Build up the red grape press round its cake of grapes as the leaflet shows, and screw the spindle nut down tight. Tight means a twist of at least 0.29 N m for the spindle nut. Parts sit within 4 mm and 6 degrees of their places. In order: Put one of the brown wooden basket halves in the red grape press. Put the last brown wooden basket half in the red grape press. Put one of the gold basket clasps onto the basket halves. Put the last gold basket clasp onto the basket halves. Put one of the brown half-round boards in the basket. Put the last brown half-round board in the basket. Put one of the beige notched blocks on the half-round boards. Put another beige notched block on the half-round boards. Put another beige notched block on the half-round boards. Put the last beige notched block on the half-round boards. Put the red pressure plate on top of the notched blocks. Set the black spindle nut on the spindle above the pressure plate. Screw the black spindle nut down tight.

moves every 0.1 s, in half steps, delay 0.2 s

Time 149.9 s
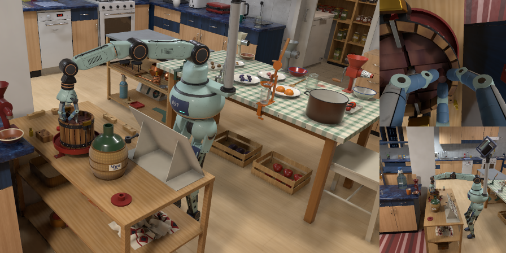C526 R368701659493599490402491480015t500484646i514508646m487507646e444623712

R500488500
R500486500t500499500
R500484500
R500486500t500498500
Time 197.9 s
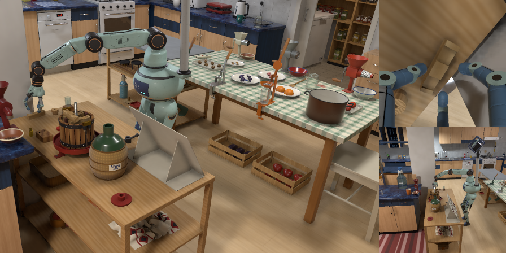C526 R290739757485599498421489560057t500464647i531518647m469518647e372640788

R500532500t500512500i489494500m511493500
R500524500t500512500i489494499m511493499
Rt500501500i497499499m503499499
R500504500t500504498i494496497m506497497
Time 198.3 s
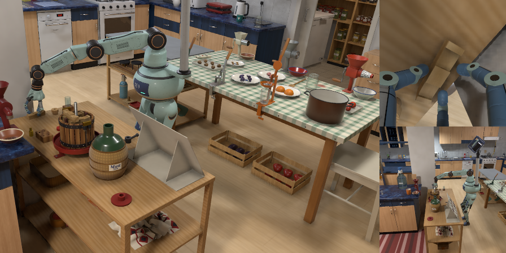C526 R289745757486599498420490559045t500469647i527515647m473515647e373652790

Rt500508497i492494496m508494496
R502502498t500509497i490493496m510494496
Rt500509497
hold
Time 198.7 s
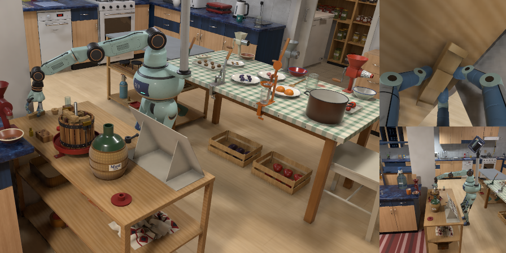C526 R289747757486599498420490559032t500474646i519512645m481512645e373655790

Ri497495498m503494498
Rm502494499
hold
hold
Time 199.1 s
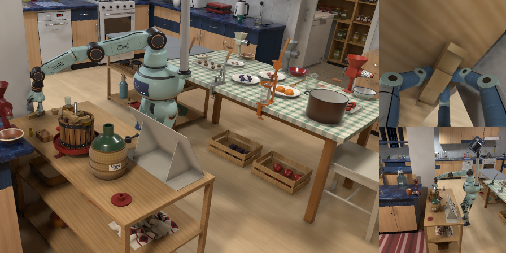C526 R289747757486599498420490559026t500474646i515511644m485512644e373654790

R505482497500498502500
R514464493499494504500i498494498m502493498
R536448483500486500500
R560440475501478494500
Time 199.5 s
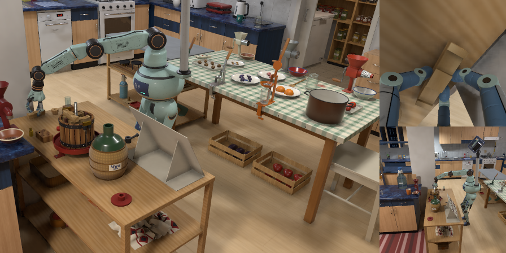C526 R290744756485599497419489558027t500474646i515511644m485511644e372649789

R574430468504474493500
R581426463504470493500i496495498m504495497
R583426461504468491500
R583428461504468489500
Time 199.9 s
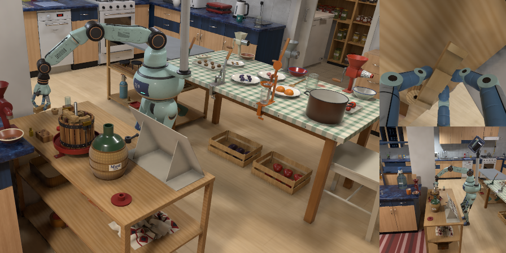C526 R304731751488599496410491543026t500474646i515511644m485511644e374622784

R583426461504468489500
R583426459504470491500
R582430457504468491500
R583432453502468490500
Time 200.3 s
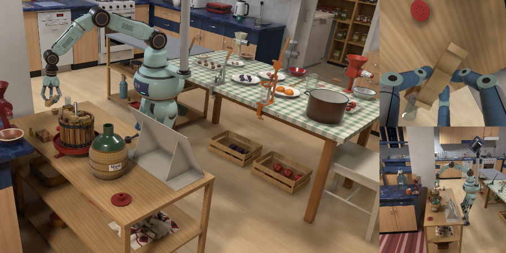C526 R322715743495600497402495520026t500474646i514511644m486511644e383600780

R582438447502468488500
R583442441502466488500
R582452435502466490500
R581456428500466490500
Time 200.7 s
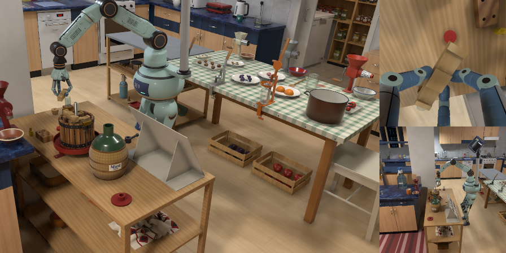C526 R341700732501600498400501496026t500474646i514511644m486511644e394586776

R581464422500466490500
R577472419500466490500
R574482415500468490500
R571488410498468491500
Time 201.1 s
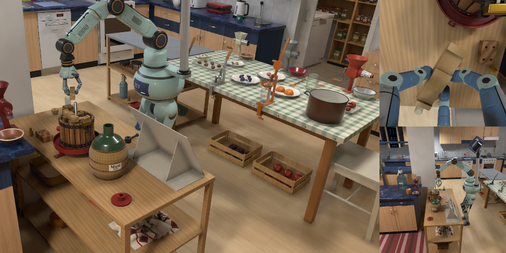C526 R359692717508600500405508470026t500474646i514511644m486511644e403581770

R568494405496468491500
R566498405496470491500
R565502407498470491500
R559504410498472491500
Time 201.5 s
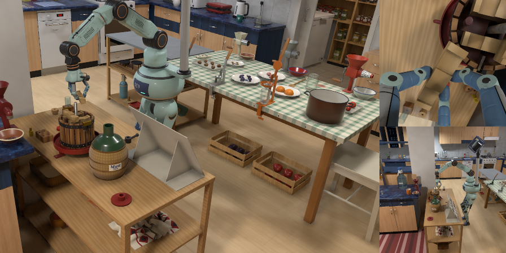C526 R377689694515599501417513445026t500474646i514511644m486511644e411588758

R536512423497478493500
R510522437497486495500
R490526457496494497500
R485522475498498500500
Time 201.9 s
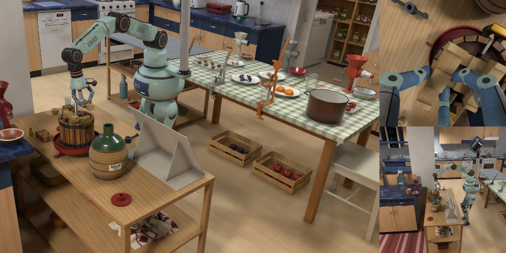C526 R386691679519598504428516432026t500474646i514511644m486511644e414599750

R490512490
R496504497
hold
hold
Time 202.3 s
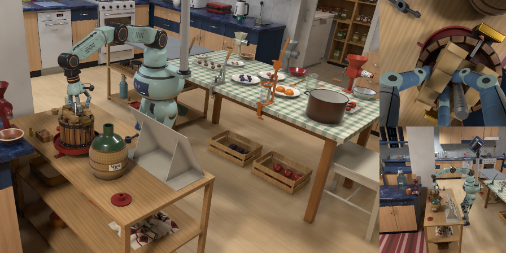C526 R384695674520598503430516431026t500474646i514511644m486511644e412612746

hold
R498502500493500505500
R498504500488498510500
R498502502485498513500
R500502502485498513500
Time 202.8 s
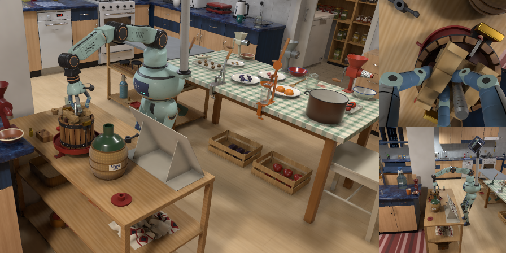C526 R383695673518598501429514431026t500474646i514511644m486511644e413610746

R500502502485498513500
R498502502485498513500
R498502502483498513500
R500504502486498511500
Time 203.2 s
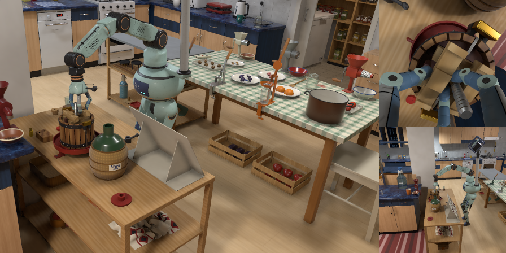C526 R383696673509599490430499429026t500474646i514511644m486511644e415598749

R500506502493500507500
R500508500
R500510500
R502506502502500498500
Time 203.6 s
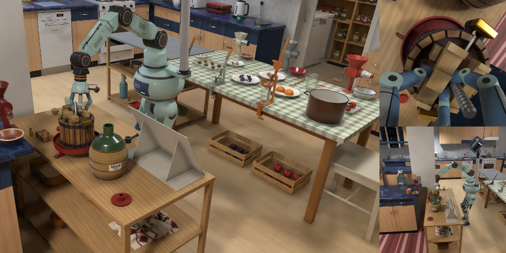C526 R382697674501598480431487429026t500474646i514511644m486511644e417591752

R500500500500500500500
hold
R500500500
hold
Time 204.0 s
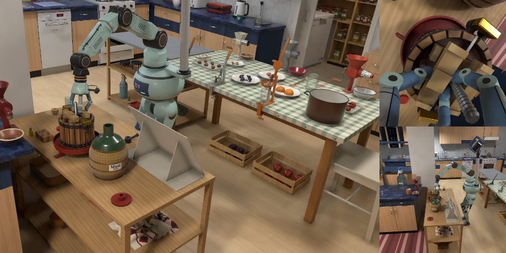C526 R382698674501598481431487429026t500474646i514512644m486511644e417592752

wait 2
R500502500
R502504502502500498500
R502504502505500493500
R500500500500500500500i498493498
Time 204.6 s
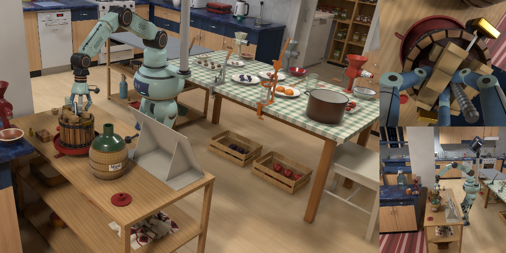C526 R382698674501598480431486429026t500474646i514512644m486511644e417592752

hold
hold
hold
hold
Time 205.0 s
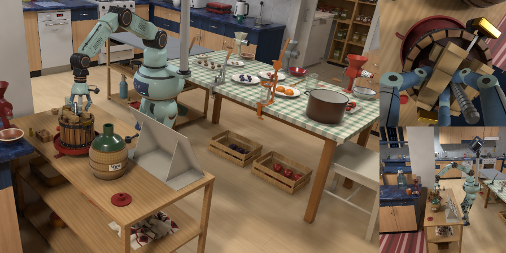C526 R382698674501598481431487429026t500474646i514512644m486512644e417592752

hold
Rt500507498i497495498m502495499
Rt500503499i499497499m501497499
Rt500499500i501500500m499500500
Rt500498500i502501500m498501500
Rt500496500i504502500m496502500
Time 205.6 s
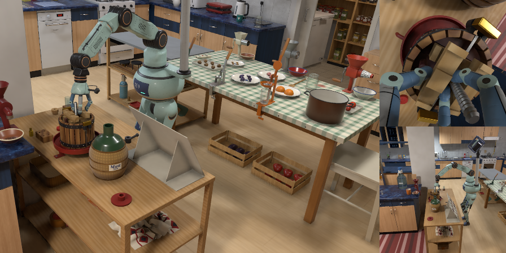C526 R382698674501598481431487429026t500474646i514512644m486512644e417592752

Rt500496500
Rt500496500
R500500500t500495501
Rt500494501
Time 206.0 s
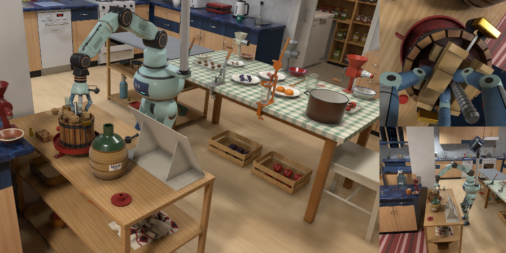C526 R382698674501598481431487429032t500473645i517514644m483514644e417592752

hold
Rt500494501
Rt500494502
R500500500t500493502
hold
R502498500t500493502
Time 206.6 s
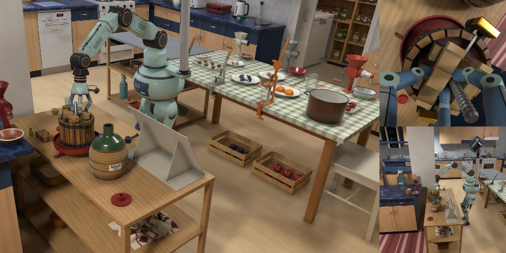C526 R382698673501598481431487429034t500471645i518514644m482514644e417592752

R502494500
R502492502
R500486502
R498480500t500504499i505501501m496501501
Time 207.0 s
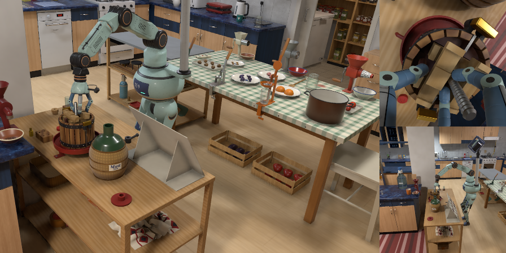C526 R382697673501598481431487429038t500465647i518514644m482514644e417592752

R500476500t500505499i506501502m494501502
R500474500i506501502m494501502
R500478498t500502500i504501501m495500502
Rm497500501
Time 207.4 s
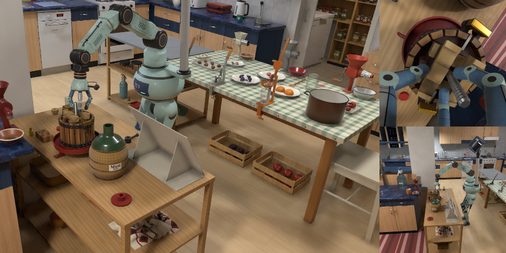C526 R382692674501598481431487429041t500468646i523515646m478515645e417590753

R500500500
Ri501500500
Rt500499500i502500500m498501500
R497496504t500489500i511505500m489506500
R495490507
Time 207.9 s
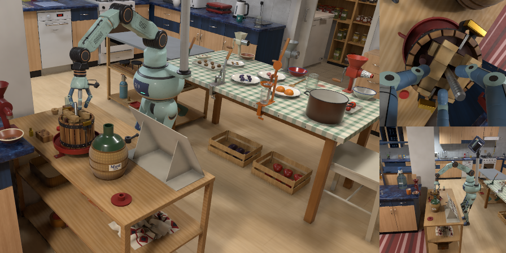C526 R382691673501598481431487429044t500469647i526516646m474515646e418589753

R491492513
R486504518t500497500i503502500m497502500
R489508516
hold
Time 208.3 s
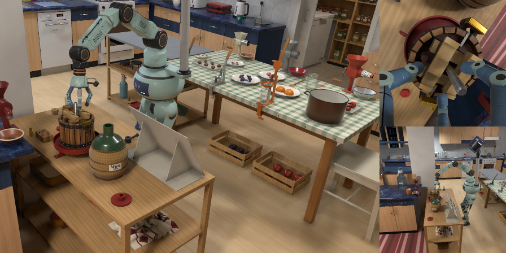C526 R381689675501598481431487429066t500459647i535520646m465520647e417587754

R498500502
hold
hold
R500504498
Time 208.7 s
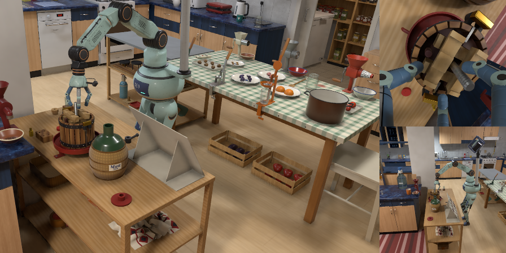C526 R379690677501598481431487429067t500458647i536521646m464521647e416587755

R500508498
R500510498
R500510498
R500512498
R500512500
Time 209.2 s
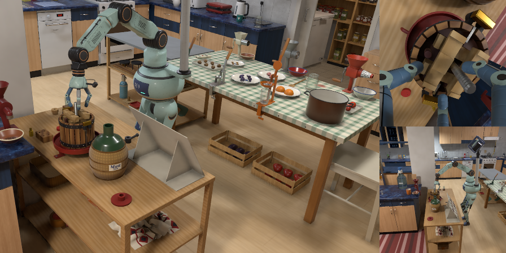C526 R379692677501598481431487429067t500458647i536521646m464521647e416588755

R500512500
R500512500
R500512500
R500510500
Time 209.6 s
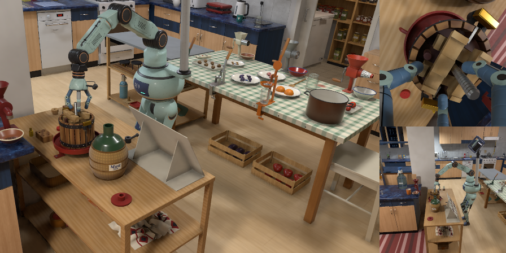C526 R379694676501598481431487429067t500458647i536521646m464521647e416589754

R500510500
R500510500
R502510502
R502510502
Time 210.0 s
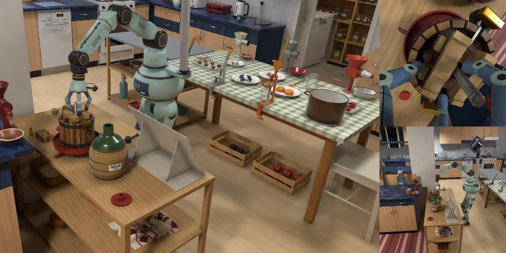C526 R379697676501598481431487429067t500458647i536521646m464521647e415591753

R504506503
R504502503
R504500503
R503500505
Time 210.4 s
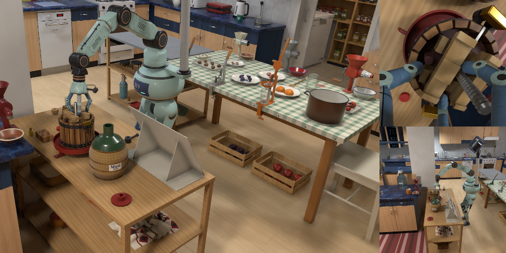C526 R380699677501598481431487429067t500458647i536521646m464521647e415591753

hold
hold
R498494498
R498486498
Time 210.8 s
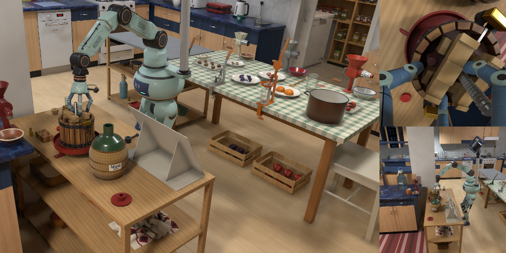C526 R380699678501598481431487429067t500458647i536521646m464521647e415590754

R498476498
R498468500
R500468500
R500476500
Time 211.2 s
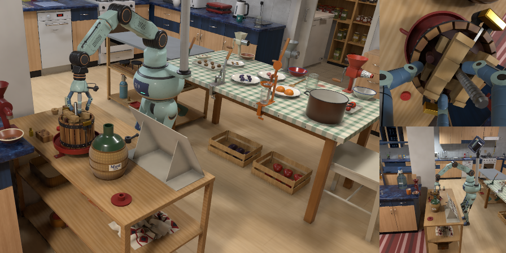C526 R380696677501598481431487429067t500458647i536521646m464521647e416589754

R500486500
hold
hold
hold
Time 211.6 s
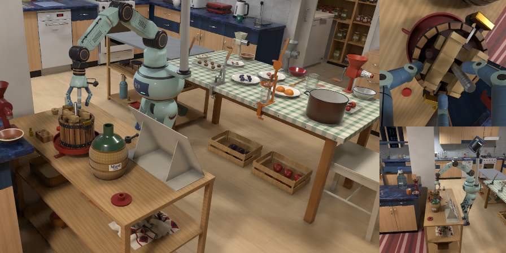C526 R380690677501598481431487429067t500458647i536521646m464521647e417586755

R501494496504500499500t500505500i496498500m504497500
R502490492511500496500
R503504484522502494500t500505500i496498500m504497500
R505520476532502492500t500503499i497498499m504498499
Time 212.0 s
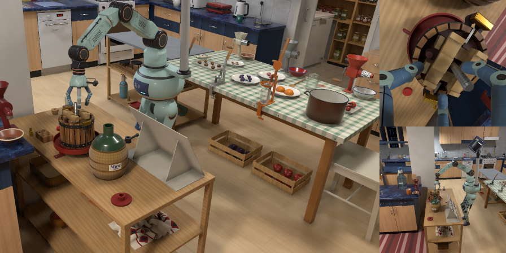C526 R380689677502599483431489429063t500461647i534520646m466520647e417587755

R504524478530502492500t500506498i492495498m508496498
R503516486522502494500t500500501i499499500m501500500
R503508495t500498501
R502504498504500501500m497502501
